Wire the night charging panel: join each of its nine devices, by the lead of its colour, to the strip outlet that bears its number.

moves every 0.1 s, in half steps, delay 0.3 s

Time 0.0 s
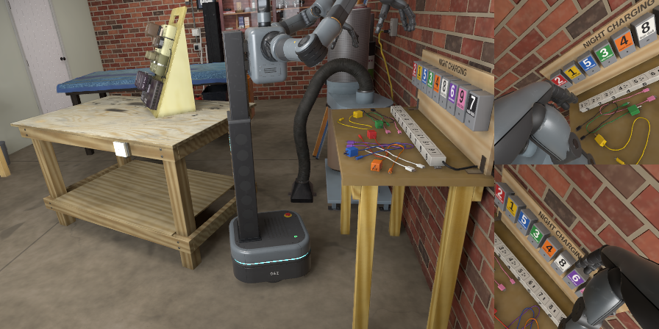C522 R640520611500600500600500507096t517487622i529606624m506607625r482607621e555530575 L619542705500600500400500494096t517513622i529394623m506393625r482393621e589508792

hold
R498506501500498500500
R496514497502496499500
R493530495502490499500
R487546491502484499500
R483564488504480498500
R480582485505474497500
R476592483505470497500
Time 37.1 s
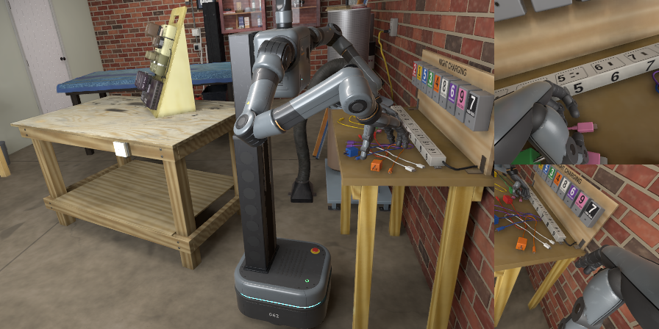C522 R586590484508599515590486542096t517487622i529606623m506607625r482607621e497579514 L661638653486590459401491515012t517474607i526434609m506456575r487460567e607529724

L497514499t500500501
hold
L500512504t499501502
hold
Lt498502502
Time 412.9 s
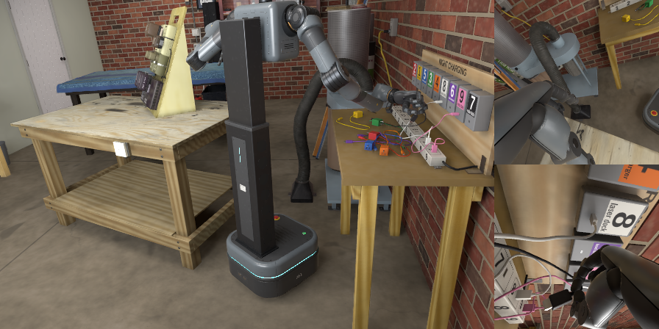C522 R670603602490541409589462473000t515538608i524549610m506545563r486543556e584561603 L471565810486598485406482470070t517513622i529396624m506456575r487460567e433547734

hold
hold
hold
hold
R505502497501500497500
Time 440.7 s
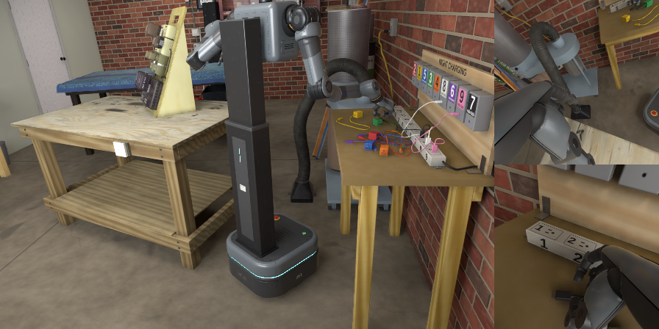C522 R672635703498590543599509486012t517526608i526566609m506544575r487540567e575577635 L471565810486598485406482470070t517513622i529396624m506456575r487460567e433547734

R500500500
R498504505498502496500
R496506515497502495500
R493510523497500495500e503500507
R493514523497500495500e511496499
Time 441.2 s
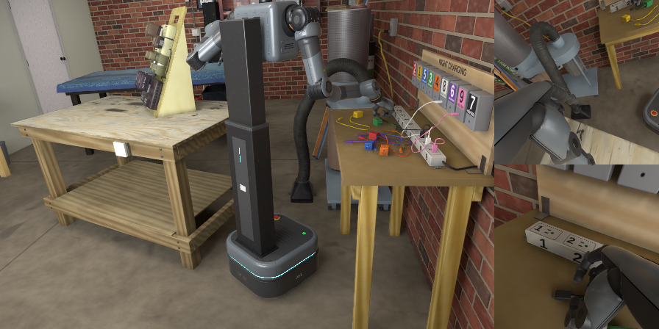C522 R672635704499591542599508485012t517526608i526566609m506544575r487540567e574577636 L471565810486598485406482470070t517513622i529396624m506456575r487460567e433547734

R497518512497500495500e507498501
R500520504
R500516500
R498508501
R498504501
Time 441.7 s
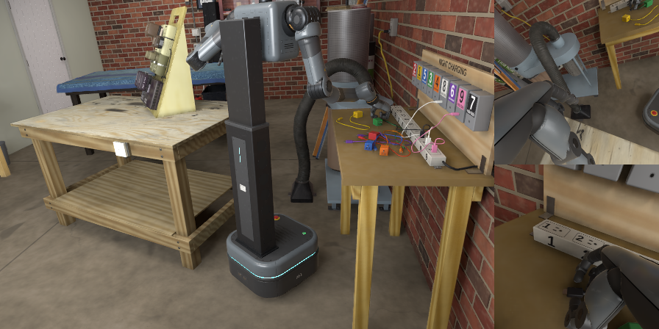C522 R671639708503592540599503485012t517526608i526566609m506544575r487540567e576577637 L471565810486598485406482470070t517513622i529396624m506456575r487460567e433547734

hold
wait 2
R502504499t500505500i500495500
hold
R499504498i500495500
Ri500495500
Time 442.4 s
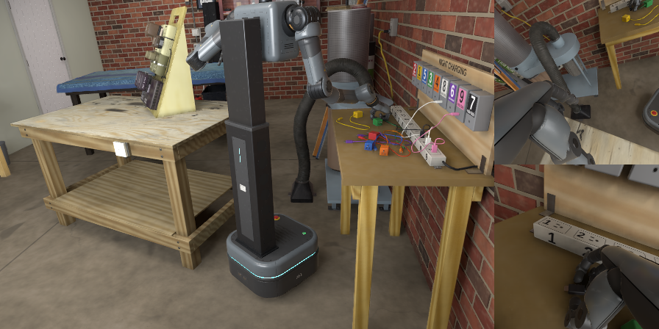C522 R671641708503591540599503485012t517527608i526566609m506544575r487540567e576577638 L471565810486598485406482470070t517513622i529396624m506456575r487460567e433547734

R502504499i499495500
Rt499501500i499495500
Rt499498500i500499500
Rt500501499i500498498m500500499r500500499
Rt500504498i500496497m500500497r500500497
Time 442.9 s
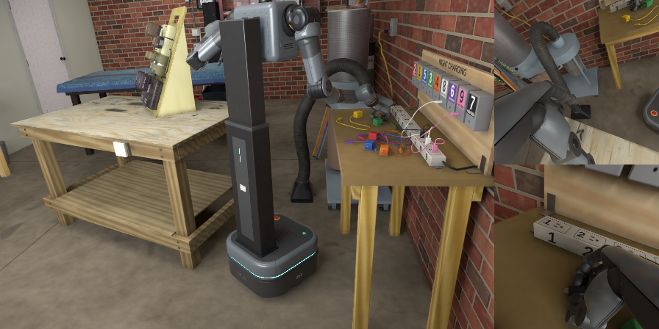C522 R671641708503591540599503485004t518531607i525559609m506544575r487540567e576577638 L471565810486598485406482470070t517513622i529396624m506456575r487460567e433547734

Rt500506498i499495497
Rt500507498i499494497m500500497r500500497
Rm500500497r500500497
Ri499493497m500500497r500500497
Rm500500497r500500497
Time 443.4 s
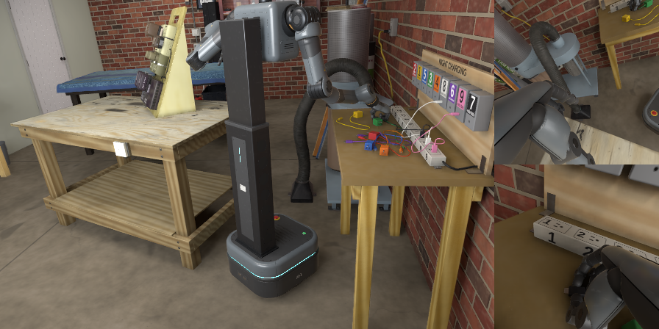C522 R671641708503591540599503485003t518531607i525557608m506544572r487540564e576577638 L471565810486598485406482470070t517513622i529396624m506456575r487460567e433547734

R501498497m500500497r500500497
R501492497500498500500
R499484498t501506498i500494497m500500497r500501497
R498476492500494500500t501504499i500496498m500500497
R498468486498488501500t501503499m500501498r500501499
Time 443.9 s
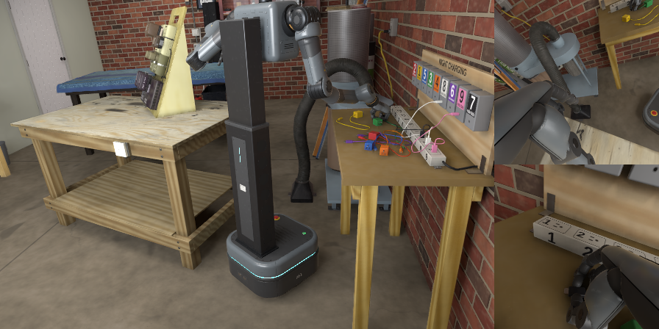C522 R671640708503592540599503485003t517531607i525556609m506544568r487541560e576577638 L471565810486598485406482470070t517513622i529396624m506456575r487460567e433547734

R496464482498482501500r500501501
R496464478499478503500i500497499m500500501
R494470470499474503500t500503499
R493474468499470503500t500504499i499496498
R492482464499466503500
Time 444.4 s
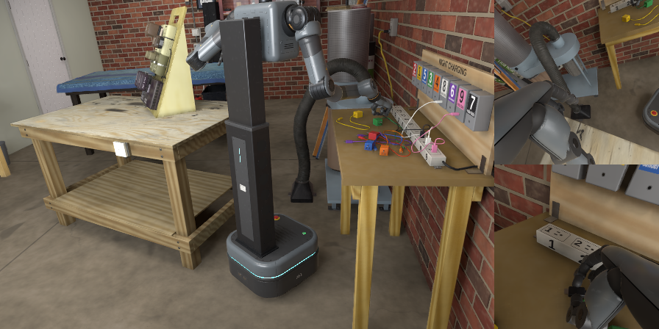C522 R670633705499592539600503496003t517531607i525556609m506545565r487542558e577576631 L471565810486598485406482470070t517513622i529396624m506456575r487460567e433547734

R492488464499464503500
R491492462499464503500t501505498i500495497m500500499r500500499
R492490461499466503500t501506498m500501498
R491492462499464503500i499494497r500500498
R489496463499464503500t501507497i499493496
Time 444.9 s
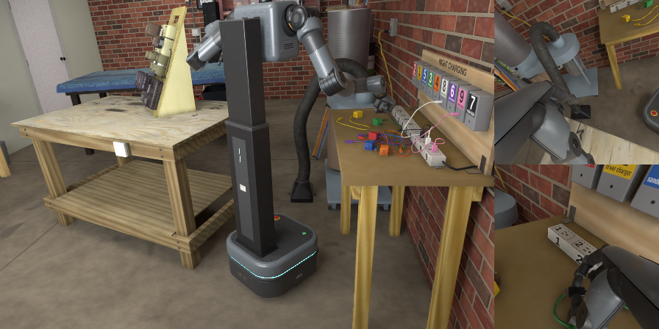C522 R667627696485592536596505526003t517531607i525556609m506544566r487542558e584568614 L471565810486598485406482470070t517513622i529396624m506456575r487460567e433547734

R488498461498464501500r500501499
R484502463498464501500t501508497i499492496
R483504466499464503500
R482506467501464502500
R482506467500464500500
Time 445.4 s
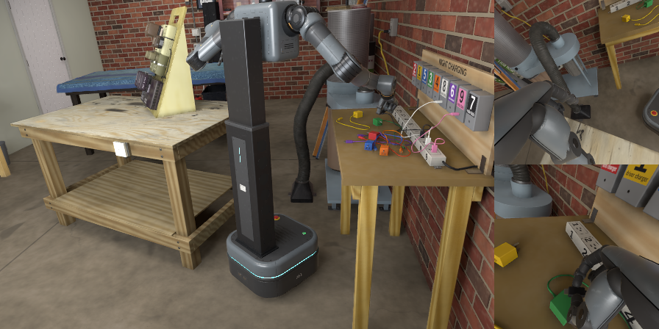C522 R663626684473593526580507559003t517531607i525556609m506545564r486543556e596549598 L471565810486598485406482470070t517513622i529396624m506456575r487460567e433547734

R482506467498464501500t502507498i500494497m500500499
R482506467499464503500t502508497i499493496
R480508468501464502500
R482512471500466500500t501507497
R481516474500468500500t501506498i499494497
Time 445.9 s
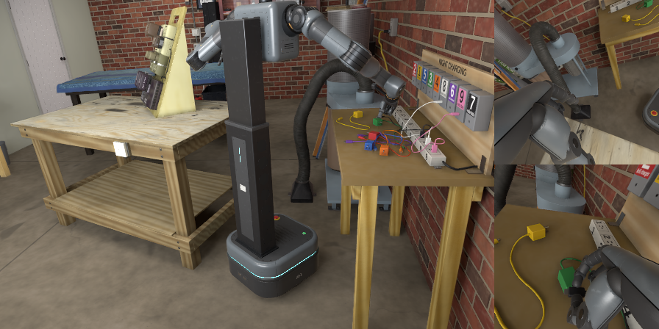C522 R657628675465592515556508583003t517531608i525556609m506545563r486543556e602541596 L471565810486598485406482470070t517513622i529396624m506456575r487460567e433547734

R483522475500470500500t501504499i500496498m500500501
R483526475498472501500m500499502r500499501
R485526478498476501500r500499502
R489522481500480500500m500499502
R491516486500484500500
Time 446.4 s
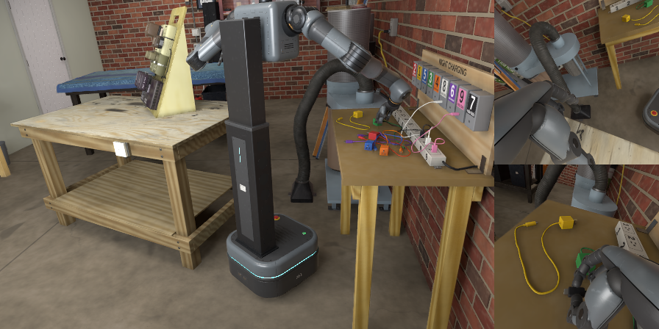C522 R653632668462592506532507595003t517531608i525556609m506545563r486543556e602543597 L471565810486598485406482470070t517513622i529396624m506456575r487460567e433547734

R494510492498490501500
hold
hold
hold
R500500500
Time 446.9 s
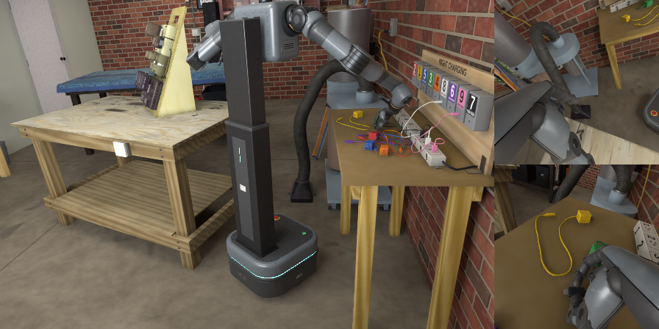C522 R650637664461592500517508598002t517531608i525556609m506544566r487542558e603546600 L471565810486598485406482470070t517513622i529396624m506456575r487460567e433547734

hold
R500502500
R500506500501500497500
R500512500
R500514500500500496500
R500512500
R500508500501500497500
hold
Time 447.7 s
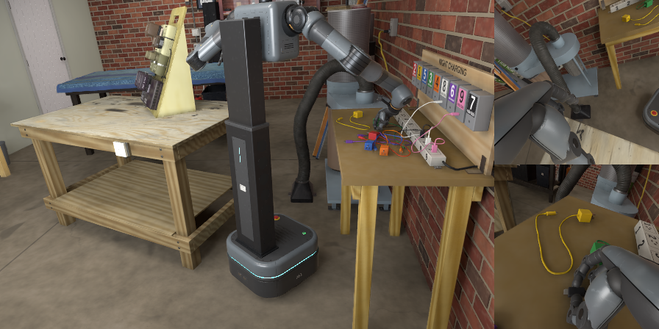C522 R650639664463593500518507598002t517531608i525556609m506544566r487542558e602547601 L471565810486598485406482470070t517513622i529396624m506456575r487460567e433547734

hold
hold
Rt501502499i500498499
Rt501500500i500499500
Rt500499500i500501500
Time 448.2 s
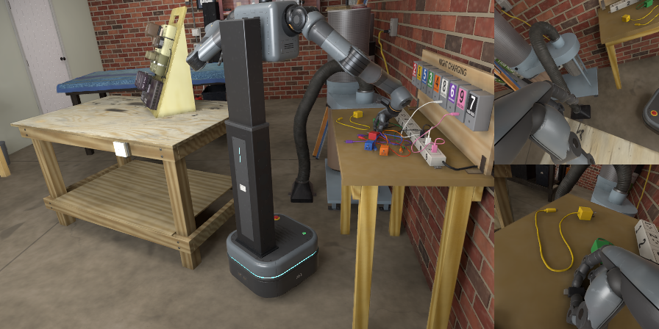C522 R650640664464593501518506598003t517531608i525556609m506544566r487542558e602547601 L471565810486598485406482470070t517513622i529396624m506456575r487460567e433547734

Rt500498500i500502500
Rt500498500i500503500
Rt500497500i500503500
Rt500495500i501508500m500500503r500499503
Rt500497500m500500506r500499505
Rt500499499m500500506r500499506
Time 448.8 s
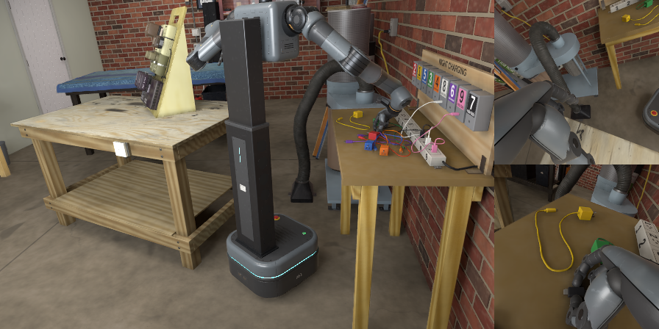C522 R650640664464593501518506598006t517529608i525558610m506544566r487542558e602547601 L471565810486598485406482470070t517513622i529396624m506456575r487460567e433547734

Rt500501500m500500506r500499505
Ri500500499
Rr500500502
Rr500500501
hold
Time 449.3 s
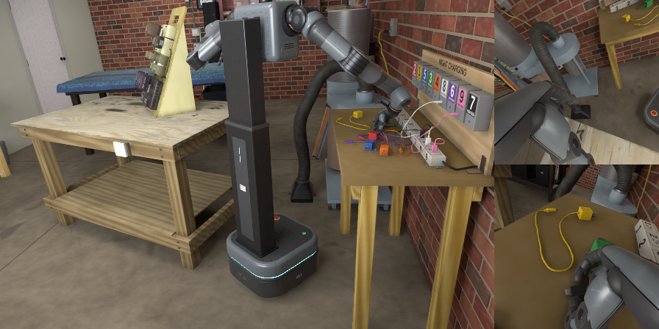C522 R650640664464593501518506598013t517526608i526566610m506544572r487541564e602547601 L471565810486598485406482470070t517513622i529396624m506456575r487460567e433547734

hold
hold
R497496499
R496490500
R494482501
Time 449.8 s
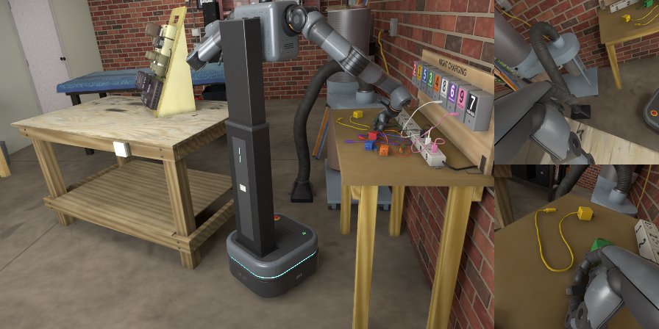C522 R650640664464593501518506598012t517526608i526566609m506544574r487540566e602547601 L471565810486598485406482470070t517513622i529396624m506456575r487460567e433547734

R490474503
R488464503
R484456503e498466472
R480450505e497458470
R478446504
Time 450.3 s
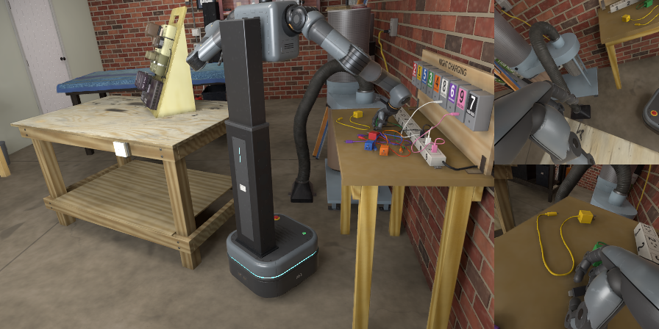C522 R649636664464593501518506598012t517526608i526566609m506544574r487540566e601545598 L471565810486598485406482470070t517513622i529396624m506456575r487460567e433547734

R478448504
R480452505
R485460505
R490470503
R494480501
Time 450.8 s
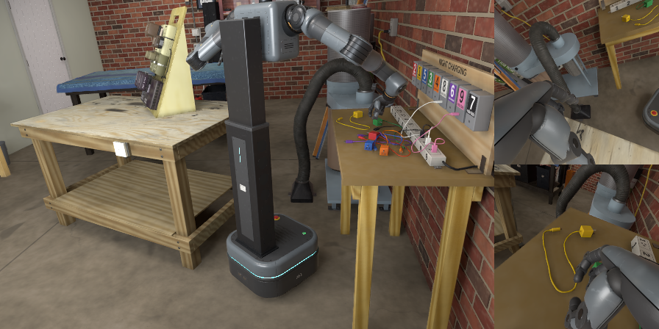C522 R643622665465594500518506598012t517526608i526566609m506544574r487540566e600533589 L471565810486598485406482470070t517513622i529396624m506456575r487460567e433547734

R496488500
R498494501
hold
R500500500
hold
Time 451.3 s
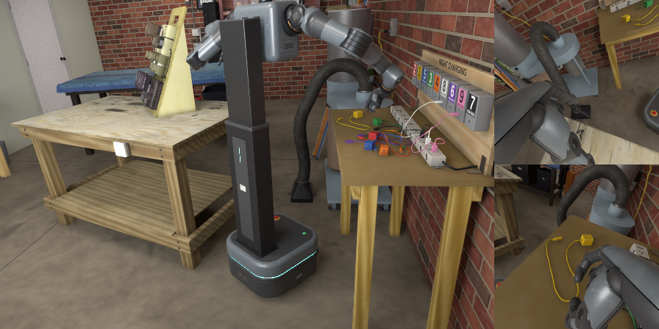C522 R641615666465593500518506598012t517526608i526566609m506544574r487540566e599529587 L471565810486598485406482470070t517513622i529396624m506456575r487460567e433547734

hold
Rt500498504i500505506m500500505
Rt500488512i501517514m500504522
Rt500473515i502531515m500527542
Rt500466510i503531509m500552544
Rt501473503i502523501m500557528
Rm500538508
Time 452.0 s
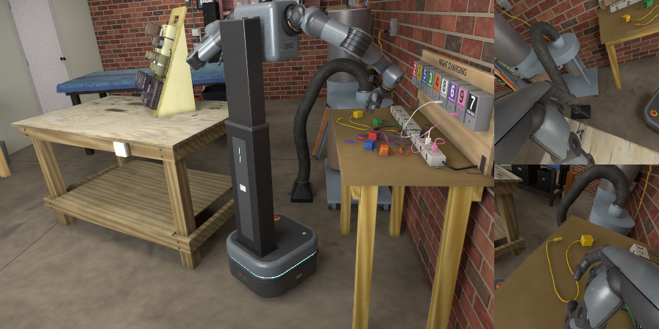C522 R641615666464593500518506598024t517520616i526577620m506544588r487540566e599529587 L471565810486598485406482470070t517513622i529396624m506456575r487460567e433547734

Rt500494499m500519500
Rt500498499m500507499
Rt500502501i500498501m500497500
R501498502498504496500t500508502i499493501m500489500
R504498505495508494500t500513502i499489501m500488500
